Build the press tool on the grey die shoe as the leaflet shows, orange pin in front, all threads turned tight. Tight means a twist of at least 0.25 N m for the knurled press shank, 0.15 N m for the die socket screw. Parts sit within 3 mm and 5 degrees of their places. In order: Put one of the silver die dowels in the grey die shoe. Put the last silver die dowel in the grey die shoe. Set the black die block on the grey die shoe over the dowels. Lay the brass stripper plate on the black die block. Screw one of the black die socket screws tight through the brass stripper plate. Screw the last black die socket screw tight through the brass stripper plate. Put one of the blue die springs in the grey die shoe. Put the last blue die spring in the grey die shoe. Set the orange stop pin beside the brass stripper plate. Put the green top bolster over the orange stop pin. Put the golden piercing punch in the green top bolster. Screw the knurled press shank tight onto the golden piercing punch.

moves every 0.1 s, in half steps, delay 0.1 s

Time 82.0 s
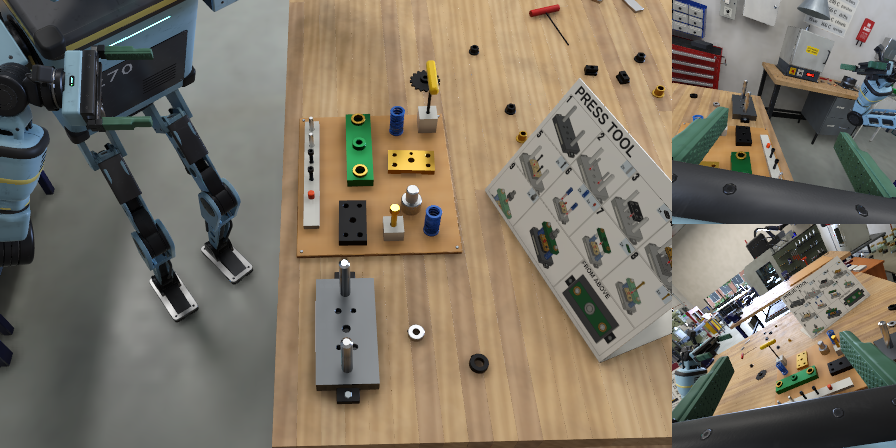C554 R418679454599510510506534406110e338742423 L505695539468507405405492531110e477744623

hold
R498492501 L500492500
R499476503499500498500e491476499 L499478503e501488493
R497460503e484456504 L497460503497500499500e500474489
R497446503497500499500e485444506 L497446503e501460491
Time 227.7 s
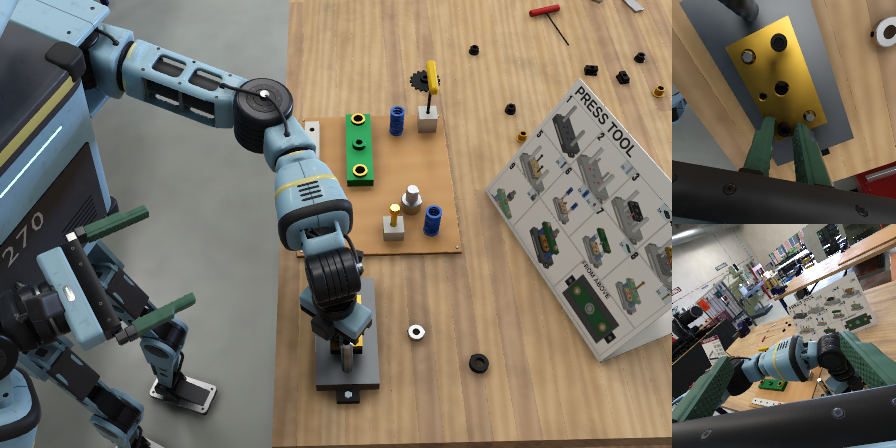C554 R445658361583510556550533420110e375718297 L489759379500600500586500448021e461692451

L500500500498392501500
L500502500500392500500
L500500500500392500500e499500498
L500500500498392501500
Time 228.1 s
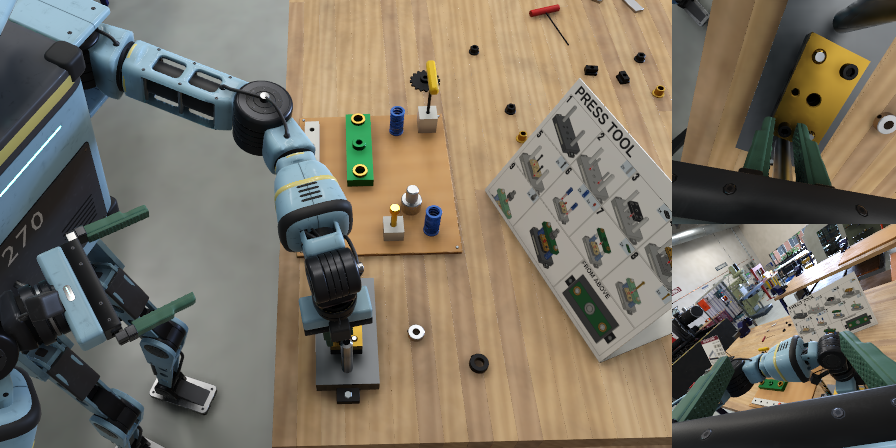C554 R445658361583510556550533420110e375718297 L489759379500600500596500528021e460694450

L500500500498392501500
L498502501498392501500
L500500500498392501500e500502500
L501500502500392500500
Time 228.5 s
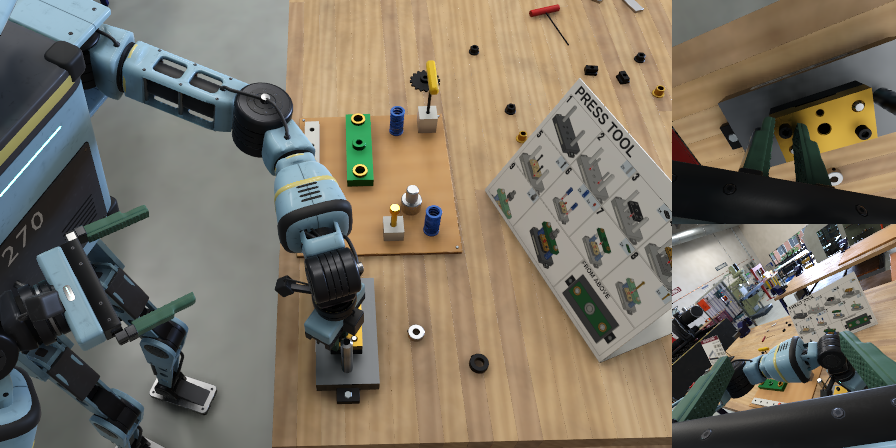C554 R445658361583510556550533420110e375718297 L489759379500600500545500589021e460695451

L500500500500392500500
L499500498498392501500
L500500500497392499500e501504502
L500500500499392498500
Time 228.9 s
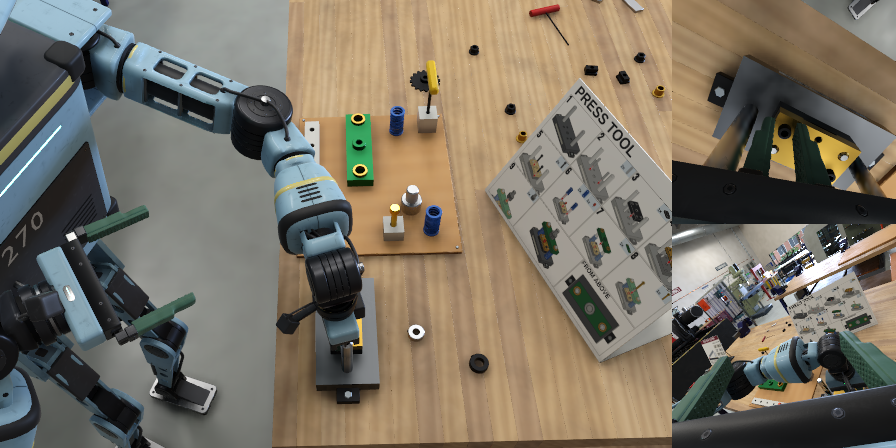C554 R445658361583510556550533420110e375718297 L489759379500600500465500594021e460696450

L500500500498392501500
L500500500498392501500
L501500502500392500500e500504500
L500500500500392500500
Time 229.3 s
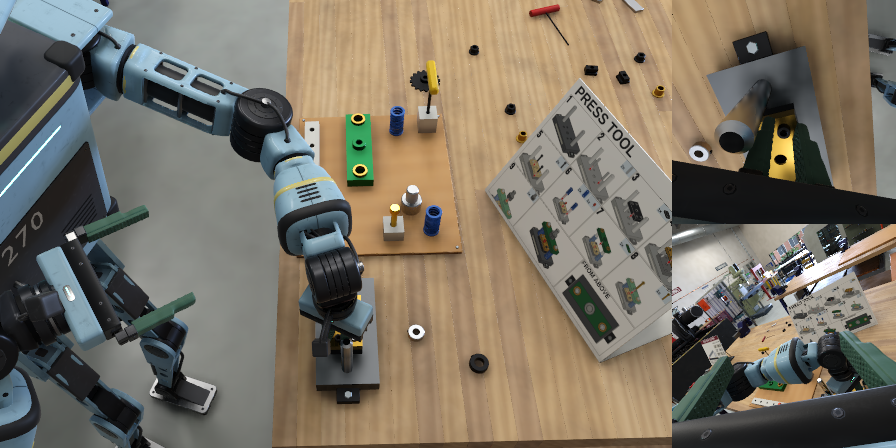C554 R445658361583510556550533420110e375718297 L489759379500600500407500538021e459698450

L500500500497416499500
L499500498497460499500
L500500500500490500500
hold
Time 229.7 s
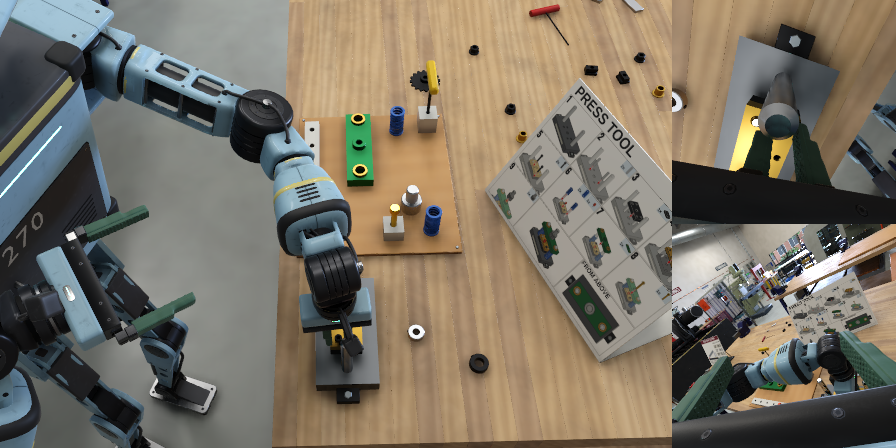C554 R444658361583510556550533420110e375718297 L489759379500600499401500490021e459699451

L500500500500502500480
hold
L500500500500500500500
hold
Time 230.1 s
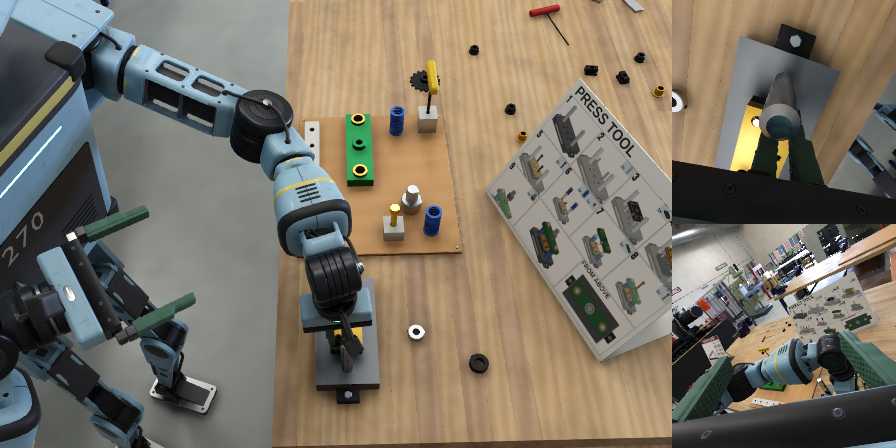C554 R445658361583510556550533420110e375718297 L489759379500600500400500490012e459699451

hold
hold
L498500501500546500500
L498500501503592501500e502488499
L498500501503608501500
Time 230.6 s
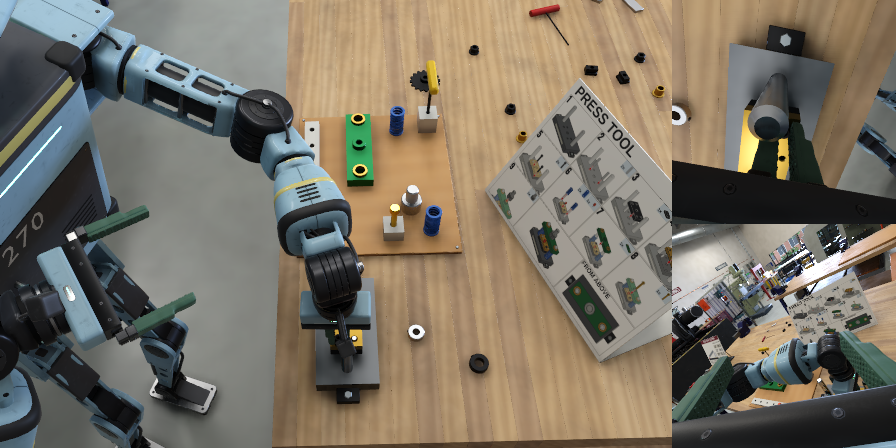C554 R445658361583510556550533420110e375718297 L489759379500600500401500514011e459699451

L498500501502608499500
L500500500500606500500
L500500500502608499500e502488499
L500500500502608499500
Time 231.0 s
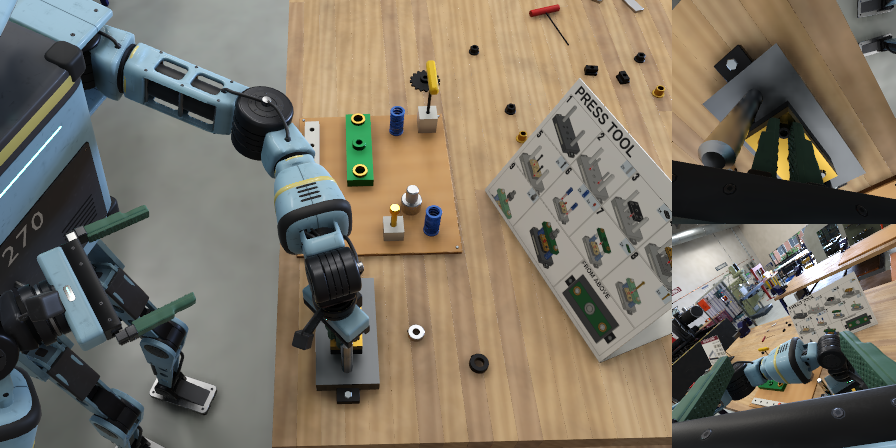C554 R445658361583510556550533420110e375718297 L489759379500600500442500582011e460697451

L500500500503608501500
L500500500503608501500
L499500498502610499500e504490498
L499500498502608499500
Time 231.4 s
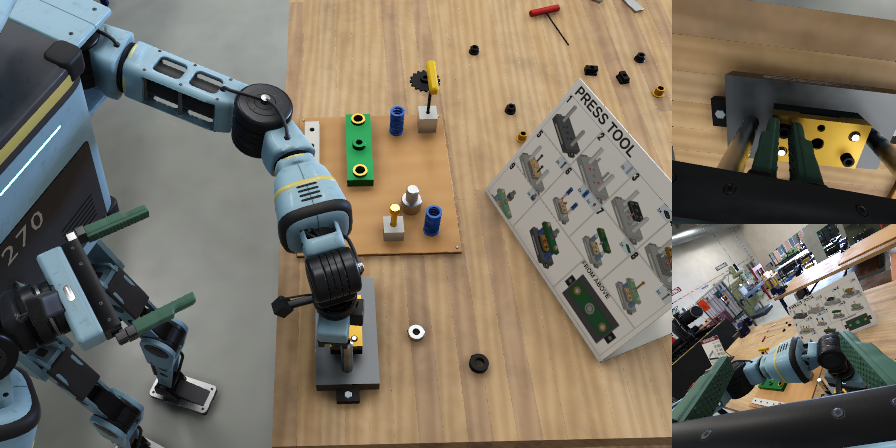C554 R445658361583510556550533420110e375718297 L489759380500600500521500598011e460695451

L499500498502608499500
L499500498502608499500
L499500498502608499500e500490496
L499500498502608499500
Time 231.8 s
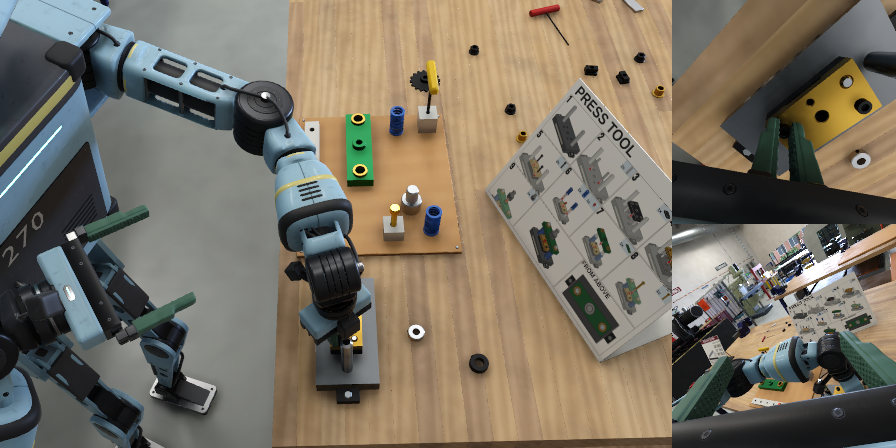C554 R445658361583510556550533420110e375718297 L489759380500600500586500551012e460694451

L499500498502608499500
L498500496502608499500
L498500496502608499500
L498500496500608500500e502492499
